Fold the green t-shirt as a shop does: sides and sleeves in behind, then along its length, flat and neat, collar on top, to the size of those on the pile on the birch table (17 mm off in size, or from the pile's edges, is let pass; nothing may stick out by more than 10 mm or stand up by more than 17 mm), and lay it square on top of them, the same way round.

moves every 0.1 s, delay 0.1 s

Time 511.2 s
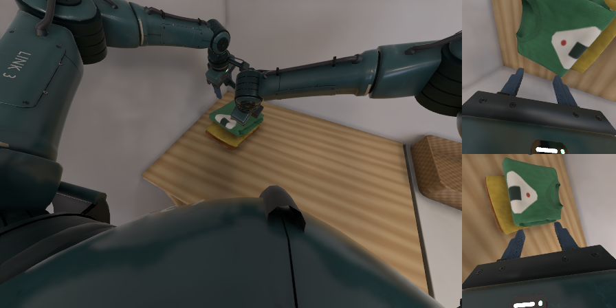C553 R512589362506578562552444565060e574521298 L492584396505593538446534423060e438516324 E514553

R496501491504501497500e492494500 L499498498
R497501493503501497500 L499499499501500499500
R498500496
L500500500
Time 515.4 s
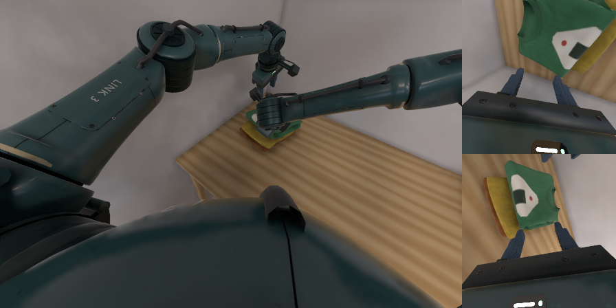C553 R539592357534565568556428541060e584519294 L535584395516591537431537438060e473528322 E514553

R491506505504501493500
R491506506505500493500
R491507506505500493500
R491507506505501493500
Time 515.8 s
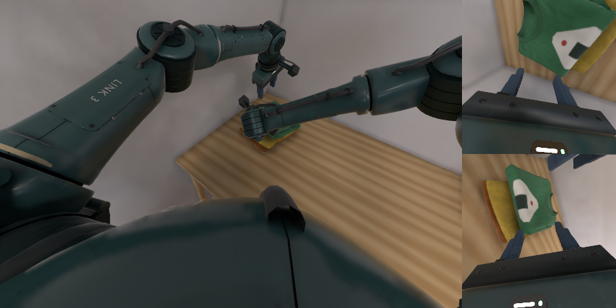C553 R535594359540557572549420536063e575522298 L535584395516591537431537438060e473528322 E514553

R491507506505501493500
R491508507505501493500
R493508507505501493500
R493508507505500493500e485517502
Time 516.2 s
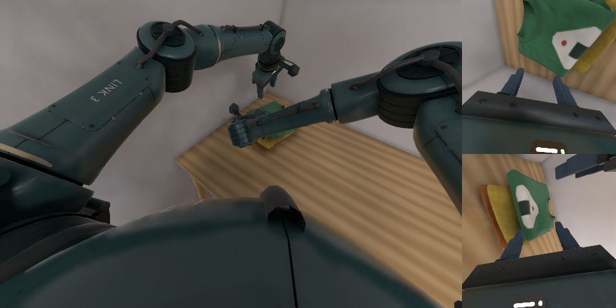C553 R531598362547546575540413528063e565528300 L535584395515591537431537438060e473528322 E514553

R494509506504500493500e486521502
R495508507504500494500e489520501 Le500499500
R495507507504500495500e489517500
R497508507503500496500e491518500
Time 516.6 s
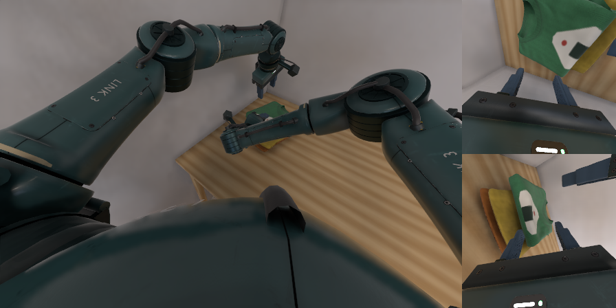C553 R529601365551536578532408522063e558536301 L535584395516591537431537438060e473528322 E514553

R497508508503500496500e492518499
R498508508503500496500e494517498
R499507507502500496500e495516498
R499506506502500496500e497513497
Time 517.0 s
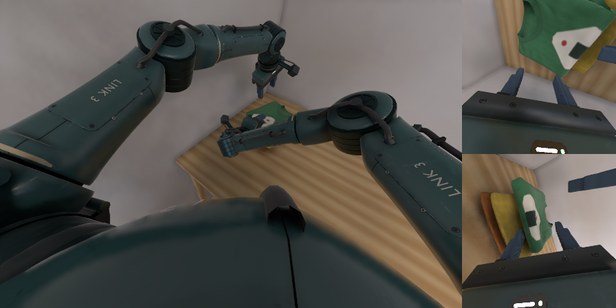C553 R528605369554530579526405518063e555544300 L535584395516591537431537438060e473528322 E514553

R499505505502500497500e495511498
R500504505502499498500e497511499
R500504504501499498500e498510499
R500502502501500499500e499506499
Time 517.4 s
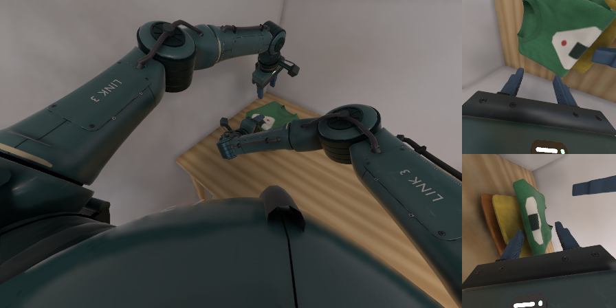C553 R527606371554525580522404515063e553549299 L535584395516591537431537438060e473528322 E514553

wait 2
R500500500
hold
R500502500
R500503500e501506499
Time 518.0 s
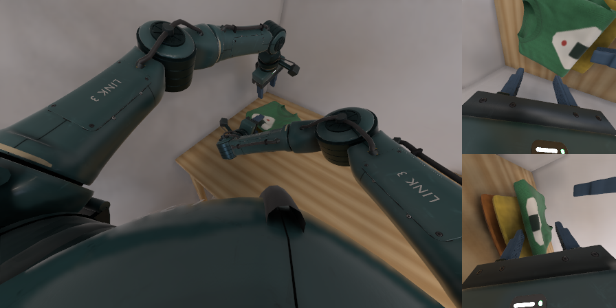C553 R527607371555524580521403515063e553550299 L535584395516591537431537438060e473528322 E514553

R500503500e504509498
R501503500e504508498
R501503500e502507499
R501500500500500500503e499498501
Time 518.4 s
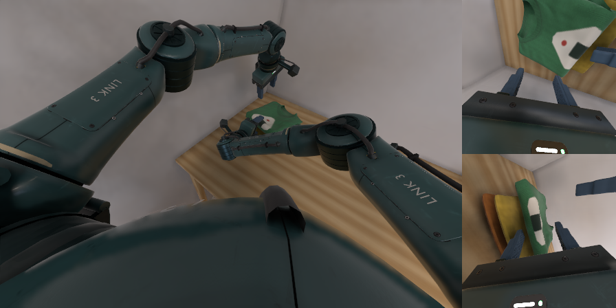C553 R527608371555524580521403514063e554554298 L535584395516591537431537438060e473528322 E514553

R501499500499500500503
hold
R500500500500500500500
hold
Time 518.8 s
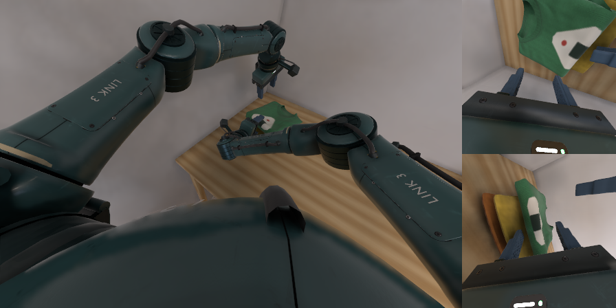C553 R527608371555524580521403515066e554553299 L535584395516591537431537438060e473528322 E514553

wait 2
R500501501e502505499
R500502501e503507498
R501503500e503507498
R501503500e504507498
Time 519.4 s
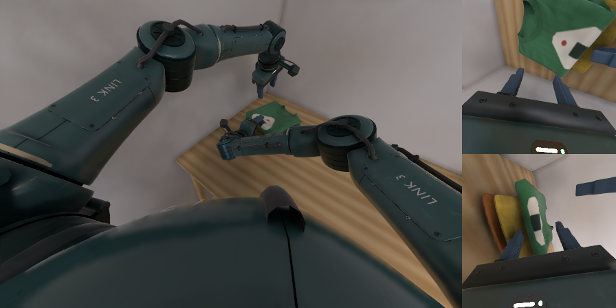C553 R527608371555524580521403515065e554554298 L535584395516591537431537438060e473528322 E514553

R500500500e500500500
hold
hold
hold
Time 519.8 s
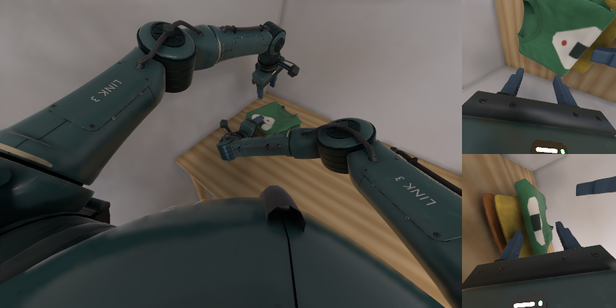C553 R527608371555524580521403515066e555555298 L535584395516591537431537438060e473528322 E514553

hold
hold
R502498498499500501500
R503495496498500503497 L499499501
R504492495497500504500 L498500501
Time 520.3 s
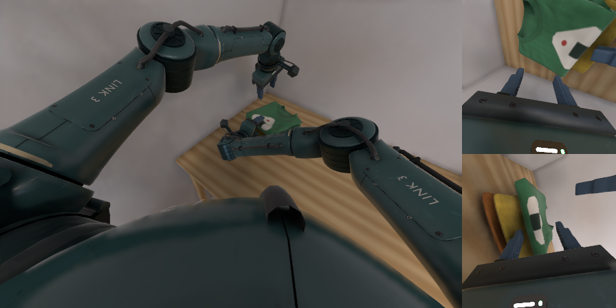C553 R528608371554526580522404516065e555555298 L535584395516591537431537438060e473528322 E514553

R504491494497500505500 L498500501500500501500
R504491493497500505500 L498501501
R504491492496500505500 L498501501
R504491493496500506500 L497501501
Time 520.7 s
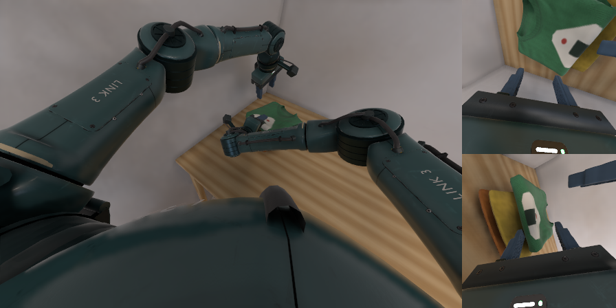C553 R529604368552534578529407521062e562550299 L534584396515592537430536438060e473528322 E514553

R504492493496500506497 L497501501499500501497
R504494493495500507500 L496502501
R503497494495500508496 L496503500500501501500
R503499494495500508500 L495502500500501501500
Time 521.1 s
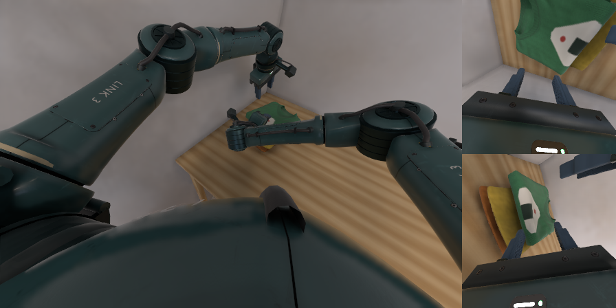C553 R531601365548544576539412527058e569547299 L533585396514592536430535438057e473529322 E514553

R503499494494501508500 L495502500
R503499494494500509500 L495503500
R502500494494500509497 L495503500500500501500
R503500494494500509500e514495497 L495503499
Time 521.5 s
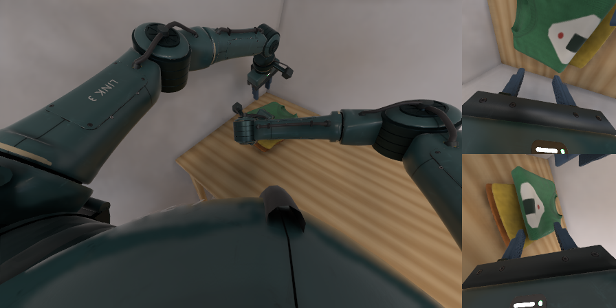C553 R533601362541557571549420535056e576545298 L530586396513592536429534438057e471528323 E514553

R502500494494500509500 L494504499499500501497
R502499494493500510500 L493505499499501502500
R502500495493500510497 L494505498498501503496
R502500496494500509500 L492506497498501503500
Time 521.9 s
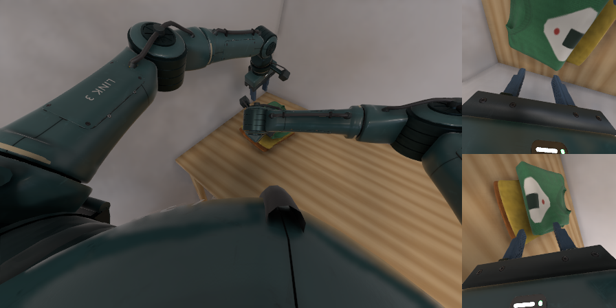C553 R534600359532569565560432542053e583543296 L528588396511593535428532439052e469528323 E514553

R502500496494500509500 L491507496498502503500
R501500497493500510500 L489508496499502504500
R501501498493500510497 L489509495499502504497
R501501499494500509500 L490509495498502504500
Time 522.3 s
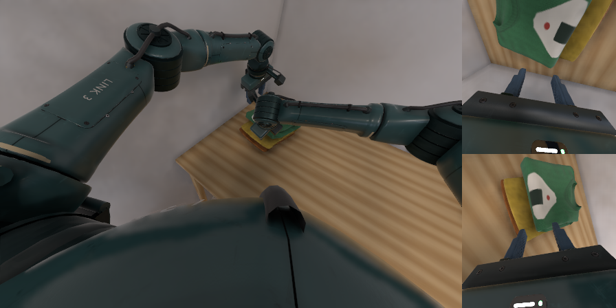C553 R534600358522579557569446549050e589544294 L524591394507594533425526440049e467529324 E514553

R500500500494500509500 L491509495498501504500
R500501501494500509500 L492509495498501503500
R500503502495500508500 L492510495498502503500
R499504503495500508500 L493510496498502503500
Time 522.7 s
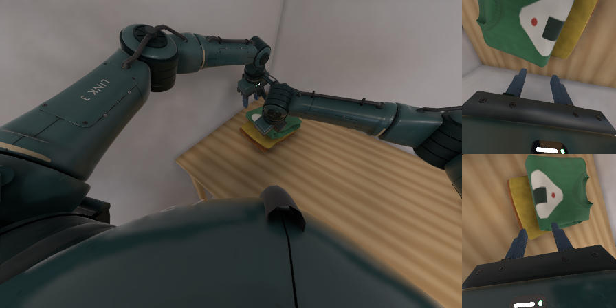C553 R534601358511586549575461553049e593545292 L520595392503595530422521441049e464529325 E514553

R499505504495500508497 L494510496498501503497
R499505504495500508500 L495510496499500503500
R499506504495500507500 L496511497499501502500e502501500
R499506505496500507500 L497510497498501502500
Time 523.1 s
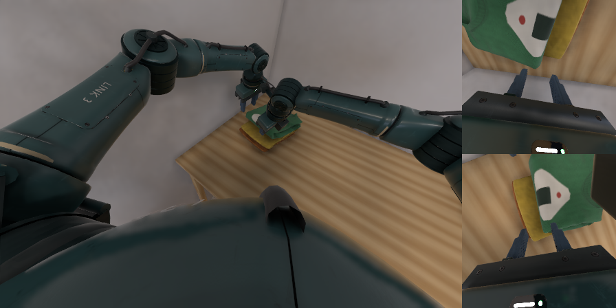C553 R534603360500591542579474556046e594547291 L517600390499596527420516442046e464531325 E514553

R499506505496500506500 L497508497498501502500
R499505505496500505500 L497509497499501502500
R498504504497500505497 L497508498499500502497
R499504504497500504500 L498508498
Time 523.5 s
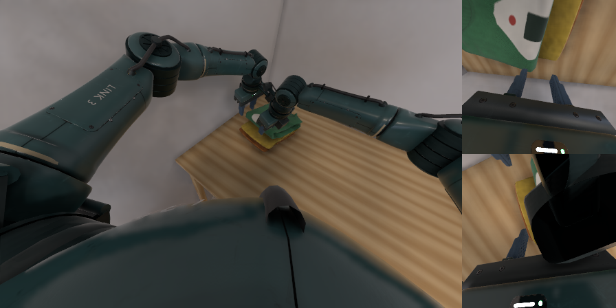C553 R533605362492593536581484557046e594549291 L516604389497597525419512443046e465532325 E514553

R500504503498500504500 L499506499499501501500
R499502502 L499504500
L500501500500500500500
hold
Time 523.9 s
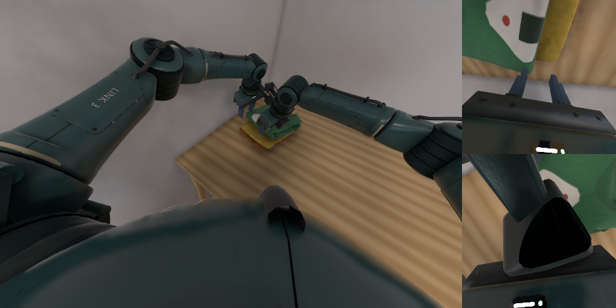C553 R533607363488593534581490557043e593551291 L515606388496597524419510443043e465534325 E514553

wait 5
L500499500
hold
hold
hold
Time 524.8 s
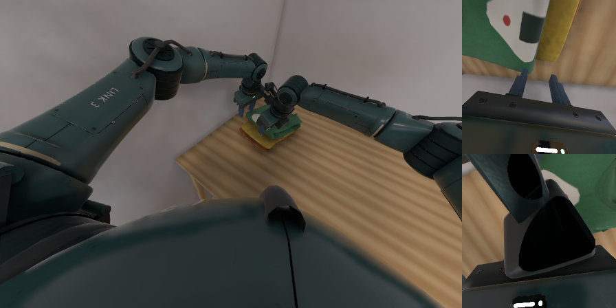C553 R533606363488593534581489557043e593551291 L515605388496597524419511443043e465534325 E514553

R500502500 L500502499
R500503500499500500500 L500504499
R500504500e499497501 L501505499
R500504500e499498501 L501504499
R500503500 L501504499
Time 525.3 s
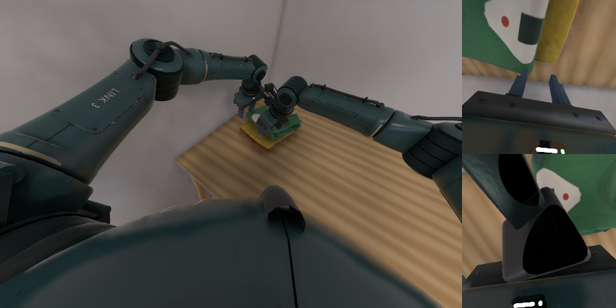C553 R533608363488594533581490557043e593551291 L516607388496597524419511443043e465534325 E514553

R500504500 L500505499
R500504501 L501506499
R501505501 L501506499
R501505500 L501505500
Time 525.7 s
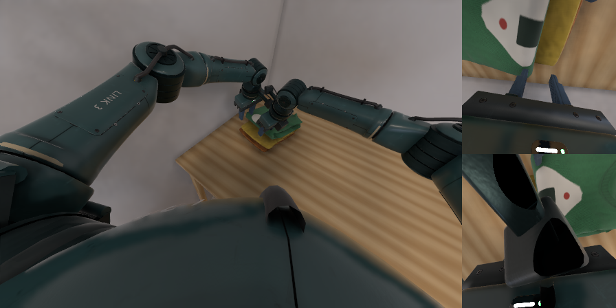C553 R533609363488594533581490557043e593551291 L516609388496597524419511443043e466536325 E514553

R502505501 L501504501
R503505502 L502504501
R503505502 L503504501
R502504501 L503504501
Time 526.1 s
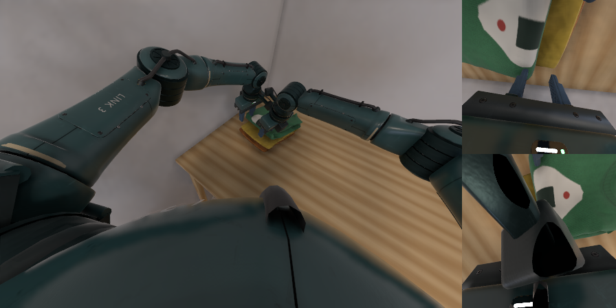C553 R534612363488594533581490557043e592552291 L516611388496597524419511443043e467537324 E514553

R502504501 L502504501
R503504502 L501504501
R503505502 L501504501
R502504501 L502504501
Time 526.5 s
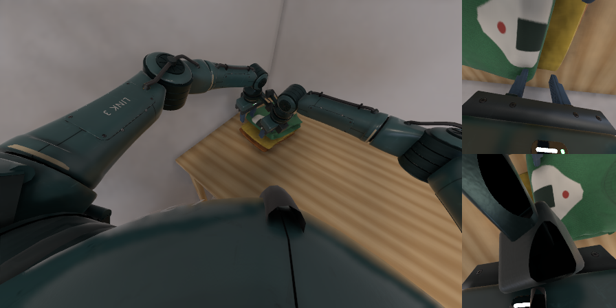C553 R535613364488594533581490557043e592553291 L517613388496597524419511443043e469539324 E514553

R502504501 L502504501
R502504501 L501504500
R501504501 L501503501
R501503501 L501503501
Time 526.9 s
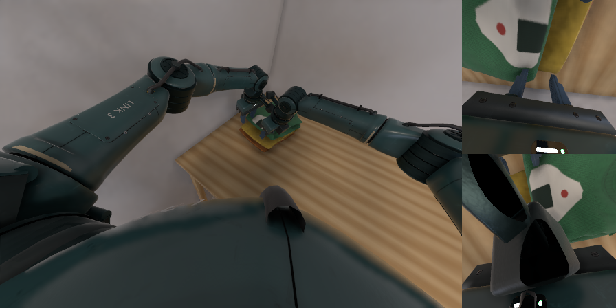C553 R536615365488594533581490557043e592554290 L518614389496597524419511443043e470541323 E514553

R502503501 L501503501
hold
hold
hold
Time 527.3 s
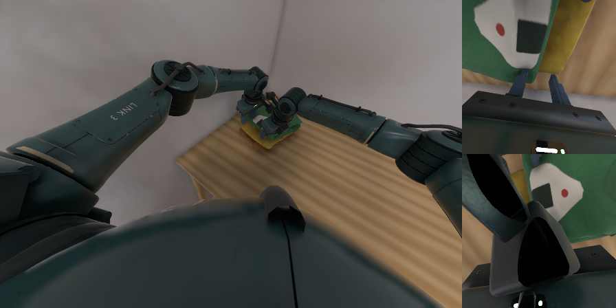C553 R536616365488594533581490557043e592555290 L518615389496597524419511443043e471542323 E514553

L500501500
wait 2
R500502501 L500502500
hold
R500502501 L500503501
R500502501
R500503501
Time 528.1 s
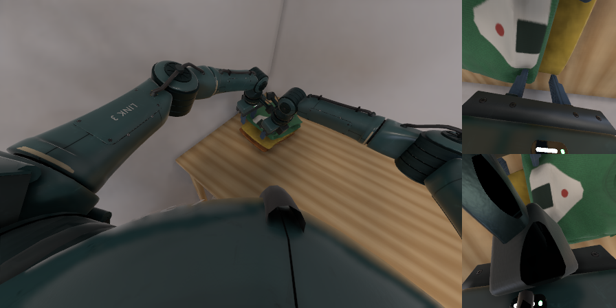C553 R536616365488594533581490557043e592555291 L518616389496597525419511443043e471542323 E514553

hold
L500503500
hold
hold
R500503501
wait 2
R501503501500500499496 L500503501500500500496
R502503502501500498500 L501504501501500499500
R502503502502500497494 L501504501502500497494
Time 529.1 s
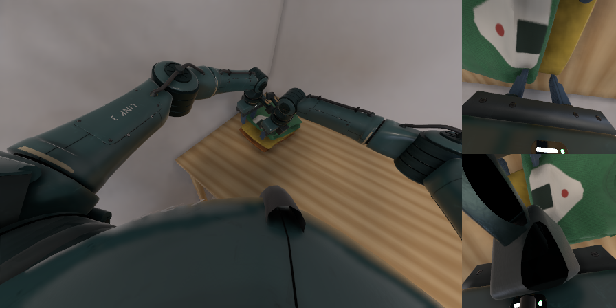C553 R536616366489594534581489557039e592555291 L519616390496597525419512443040e471542323 E514553

R502503502502500496500 L501503502502500496500
R501503502502500497495 L501503502502500497495
R502503502502500497500 L502503502502500498500
R502503502502499497495 L502503502501500498495
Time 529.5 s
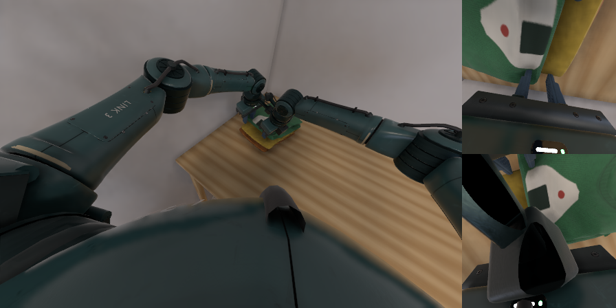C553 R537616366494593537581483557029e591554291 L519616390501596529420518443029e468541324 E514553

R502502502 L502502502501500498500
R502502502501500499493 L502502502501500499494
R502502502 L502502502501500499500
R501503502500500499496 L502503502500500499496
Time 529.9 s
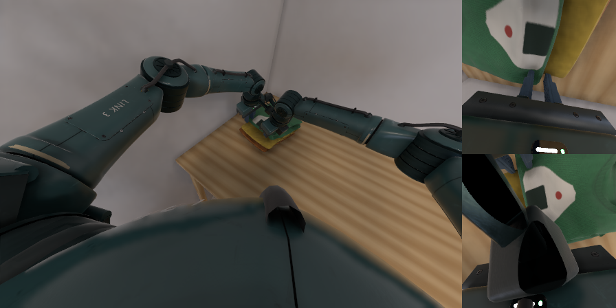C553 R539616367497592540580478556018e592554291 L520616391504595531420522444019e467541325 E514553

R502503502
R502503502500500500493 L501503501500500501492
R503502502500500501493 L502503502500500501492
R502503501499500501495 L502503502
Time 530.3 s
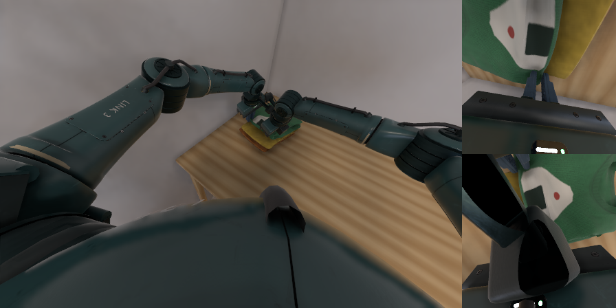C553 R539616368498592540579477556010e591554291 L521616392505595531420523444008e467541325 E514553

R501504501499500500495
hold
R501504500
hold
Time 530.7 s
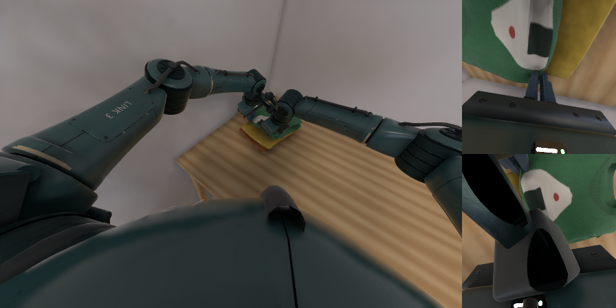C553 R539616368498592540579477557007e591554291 L522615392505595531420523444006e468542324 E514553

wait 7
R501503500 L500502501
R501501500 L500501501
R501500500 L500500500
R500499499 L500498500
R500498498 L499497500
